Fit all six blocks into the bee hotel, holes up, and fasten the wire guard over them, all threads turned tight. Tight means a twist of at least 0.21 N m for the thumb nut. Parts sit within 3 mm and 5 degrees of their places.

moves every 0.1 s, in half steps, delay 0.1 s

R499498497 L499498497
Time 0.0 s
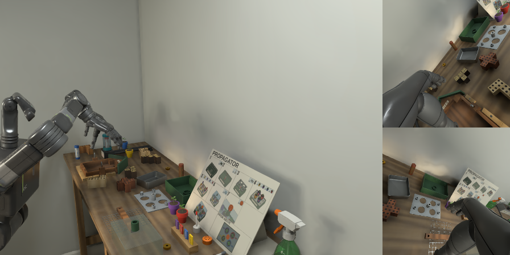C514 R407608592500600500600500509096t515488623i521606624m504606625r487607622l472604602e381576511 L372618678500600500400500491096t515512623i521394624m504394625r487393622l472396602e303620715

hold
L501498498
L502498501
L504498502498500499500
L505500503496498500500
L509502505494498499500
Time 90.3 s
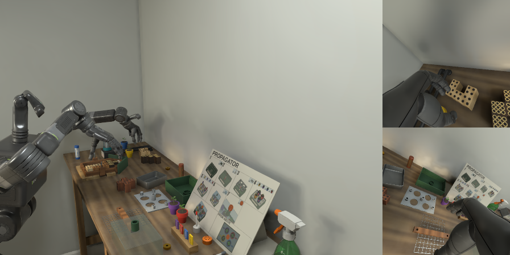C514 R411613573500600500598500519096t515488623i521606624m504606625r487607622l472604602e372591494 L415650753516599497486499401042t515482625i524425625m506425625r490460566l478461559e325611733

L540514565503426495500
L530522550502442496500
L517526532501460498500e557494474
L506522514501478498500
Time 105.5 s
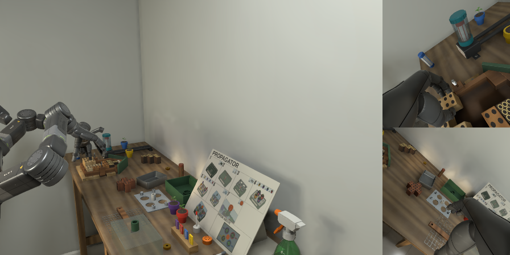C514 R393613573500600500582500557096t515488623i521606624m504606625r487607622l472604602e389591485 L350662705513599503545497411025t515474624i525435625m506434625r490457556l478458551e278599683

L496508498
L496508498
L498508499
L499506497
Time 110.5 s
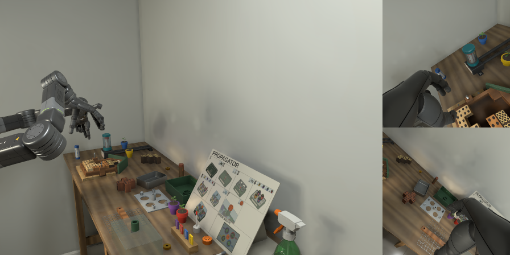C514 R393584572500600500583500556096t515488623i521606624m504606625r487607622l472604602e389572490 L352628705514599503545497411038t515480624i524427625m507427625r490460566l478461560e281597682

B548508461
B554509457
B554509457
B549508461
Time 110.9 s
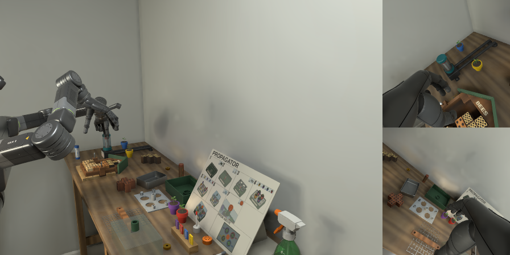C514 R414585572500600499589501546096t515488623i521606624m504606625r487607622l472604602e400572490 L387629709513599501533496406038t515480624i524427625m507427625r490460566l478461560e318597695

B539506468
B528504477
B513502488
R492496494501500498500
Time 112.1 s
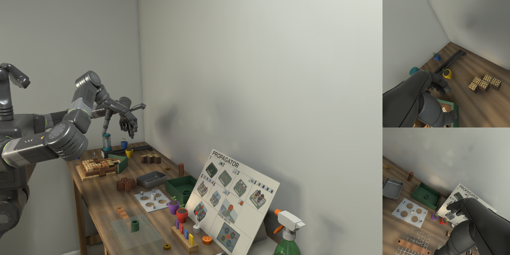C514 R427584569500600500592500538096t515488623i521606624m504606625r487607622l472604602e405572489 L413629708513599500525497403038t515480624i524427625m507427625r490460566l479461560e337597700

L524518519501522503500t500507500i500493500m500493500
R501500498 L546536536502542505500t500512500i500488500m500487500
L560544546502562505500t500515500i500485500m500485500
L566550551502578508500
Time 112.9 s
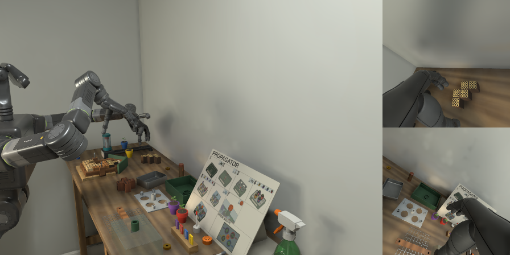C514 R427584569500600500592500538096t515488623i521606624m504606625r487607622l472604602e405572489 L431644723503600497453498412073t515497624i524409625m507409625r490460566l479461560e339602699

L546552533506560501500
L528544520504540500500
L513532509503526499500
L505516503
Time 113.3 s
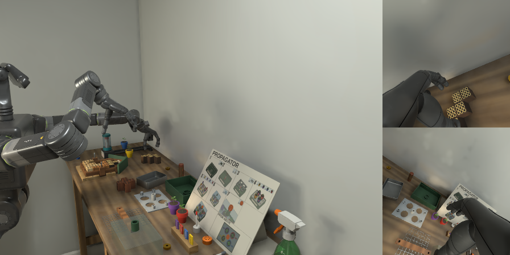C514 R427585569500600500592500538096t515488623i521606624m504606625r487607622l472604602e405572489 L438654729500600499424499435073t515497624i524409625m507409625r490460566l479461560e343605696

hold
L499498497501500498500
hold
hold
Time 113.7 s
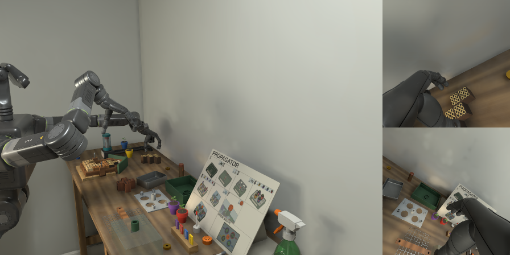C514 R427584569500600500592500538096t515488623i521606624m504606625r487607622l472604602e405572489 L439656729500600500422500437073t515497624i524409625m507409625r490460566l479461560e343606696

hold
L498508499
L498520499
L498532499
L501534498
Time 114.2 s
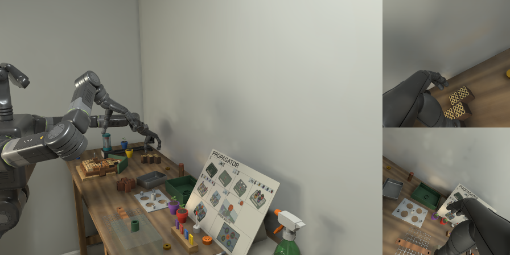C514 R427584569500600500592500538096t515488623i521606624m504606625r487607622l472604602e405572489 L439659730500600500422500437073t515497624i524409625m507409625r490460566l479461560e343607696

L501534498
L499532497t500497500i500503500m500503500
L498522499t500495500i500505500m500505500
L497514496i500505500m500505500
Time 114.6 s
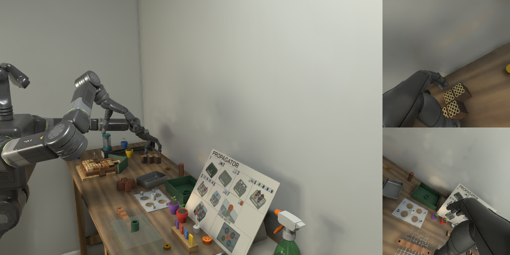C514 R427584569500600500592500538096t515488623i521606624m504606625r487607622l472604602e405572489 L439665730500600500422500437072t515497624i524410625m507410625r490460566l479461560e344610695

L499504497t500496500i500505500m500505500
Lt500496500i500505500m500505500
Lt500496500i500505500m500505500
Lt500496500i500505500m500505500
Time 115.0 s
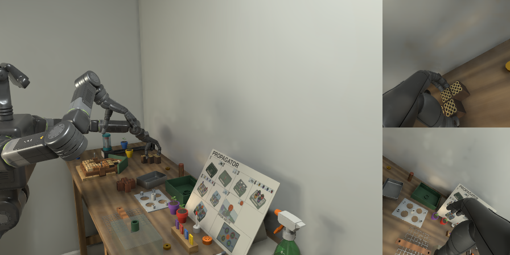C514 R427584569500600500592500538096t515488623i521606624m504606625r487607622l472604602e405572489 L439668729500600500422500437058t515490624i524417625m507417625r490460566l479461560e344611694

Lt500499500i500501500m500501500
Lt500495500i500501500m500502500r500500499l500500499
Lt501490500i500503500m500503499r500500497l501500497
Lt501487499i499505500m500505499
Lt501489499r500500497l501499497
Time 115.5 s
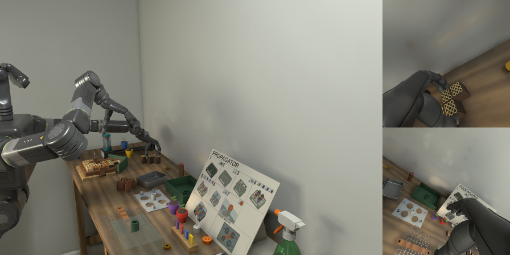C514 R427584569500600500592500538096t515488623i521606624m504606625r487607622l472604602e405572489 L439668729500600500422500437055t515489625i524419626m507419625r490460564l479461558e344611694

L498486499t500488499i499507499m499507499r500500497l501499497
L496466498
L488436496r500500497l500500498
L472406489500502500500m500506499l500500498
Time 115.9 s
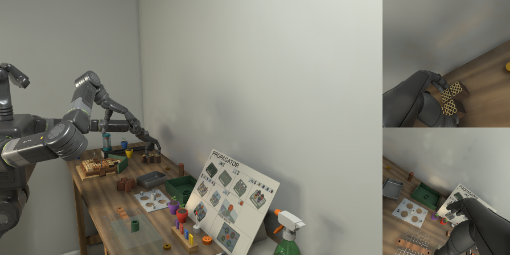C514 R427585569500600500592500538096t515488623i521606624m504606625r487607622l472604602e405572489 L439665730500600500422500437054t515489625i523419625m506419625r490460561l479460555e343610695

L444398481500504500500r500499497l500500498
L413408472500508500500e403462550
L386436466500510500500l500499498e381468549
L373458462499512502500
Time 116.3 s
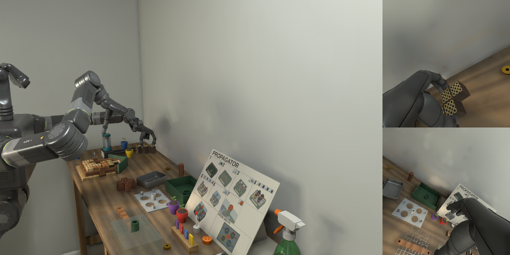C514 R427585569500600500592500538096t515488623i521606624m504606625r487607622l472604602e405572489 L430648727501600500421501439054t515489625i523419625m506419625r490459558l479460552e331603702

L368476459499512502500r500499499
L366488458499514502500
L367498456497512501500
L367502456497512501500i500506500r499499499l500499500
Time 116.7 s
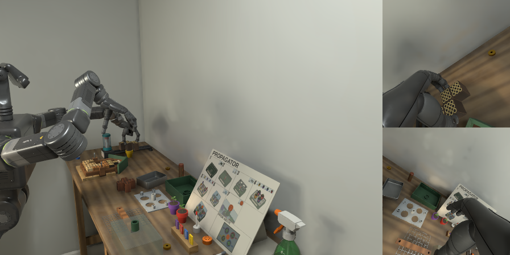C514 R427584569500600500592500538096t515488623i521606624m504606625r487607622l472604602e405572489 L405643720501600501416501446054t515489625i523419625m506419625r490459557l479459551e305599708

L377514459499510502500
L398530466499508502500
L427542475498506504500
L464540487
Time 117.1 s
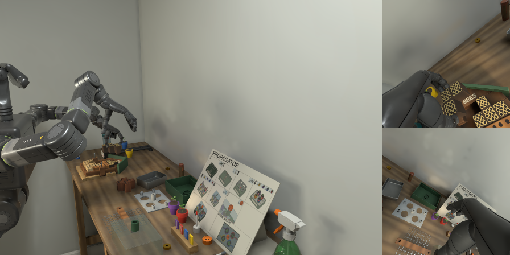C514 R426584569500600500592500538096t515488623i521606624m504606625r487607622l472604602e405572489 L382645712501600501413501451054t515489625i524419626m506419625r490458556l478458551e282594706

L489530494
L499516497
hold
hold
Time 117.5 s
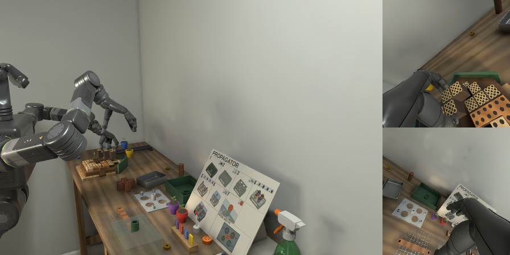C514 R427584569500600500592500538096t515488623i521606624m504606625r487607622l472604602e405572489 L378652711500600500412500453054t515489625i524419626m506419625r490458556l478458551e278593705

hold
L500498500
L504498502
L504502500
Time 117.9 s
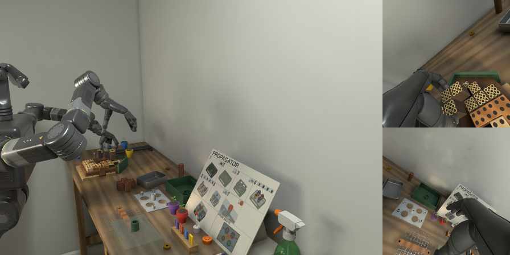C514 R426584569500600500592500538096t515488623i521606624m504606625r487607622l472604602e405572489 L378652711500600500412500453054t515489625i524419626m506419625r490458556l478458551e278593705

L503504499
L501508498
L498510499
L499510497
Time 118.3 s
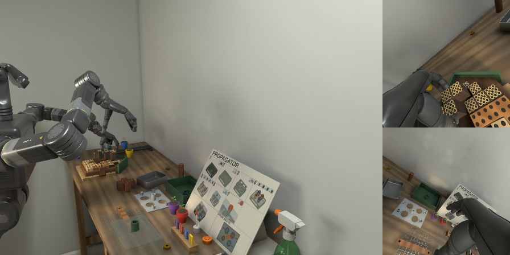C514 R427584569500600500592500538096t515488623i521606624m504606625r487607622l472604602e405572489 L378653711500600500412500453054t515489625i524419626m506419625r490458556l478458551e279593705

L499508497
L500508496501500498500
L498510495
L498510495
